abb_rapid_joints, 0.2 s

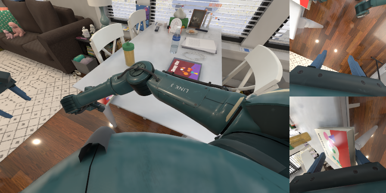R joints 79 -21 -115 55 -133 86 -144, 549 85 13, 67 -37 -64, -48 44 -76, 81. L joints 95 64 -89 98 -87 95 -84, 462 349 156, -1 0 -100, -88 47 0, 68. Torso joints 291. Camera 101 -26 473, 59 -21 -78, -34 -94 0
T_ROB_R: MoveAbsJ [79.2,-20.6,-115.4,54.7,-133.5,86.0,-143.6], vmax, fine, tool0;
T_ROB_R: g_MoveTo 80.8;
T_ROB_L: MoveAbsJ [94.6,64.0,-89.2,97.6,-87.0,94.9,-84.0], vmax, fine, tool0;
T_ROB_L: g_MoveTo 67.9;
Set_torso [291.1];

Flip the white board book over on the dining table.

T_ROB_R: MoveAbsJ [80.7,-20.5,-114.5,56.3,-132.6,87.5,-143.6], vmax, fine, tool0;
T_ROB_R: g_MoveTo 65.7;
